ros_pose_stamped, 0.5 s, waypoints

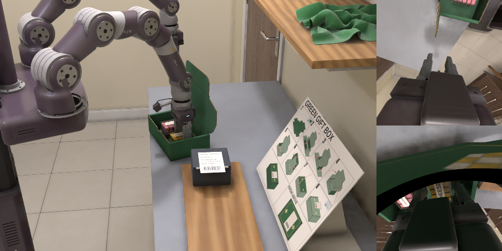R 482 -40 905, 0 -1 -100, -1 -100 1, 66. L 544 217 1090, -1 -1 -100, -100 1 1, 34. Base. Camera -74 -1398 1768, 34 80 -49, 92 -40 -2
right_pose: {position: {x: 0.4817, y: -0.0398, z: 0.9054}, orientation: {x: 1.000, y: -0.005, z: 0.000, w: 0.004}}
right_gripper: {position: 0.0657}
left_pose: {position: {x: 0.5438, y: 0.2166, z: 1.0901}, orientation: {x: 0.703, y: -0.711, z: 0.001, w: 0.007}}
left_gripper: {position: 0.0338}
base: {forward: 0.0000, left: 0.0000, turn_left: 0.000}

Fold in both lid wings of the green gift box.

right_pose: {position: {x: 0.4812, y: -0.0404, z: 0.9378}, orientation: {x: 1.000, y: -0.004, z: 0.007, w: 0.000}}
left_pose: {position: {x: 0.5432, y: 0.2167, z: 1.0904}, orientation: {x: 0.703, y: -0.711, z: 0.001, w: 0.006}}
base: {forward: 0.0000, left: -0.0001, turn_left: 0.000}
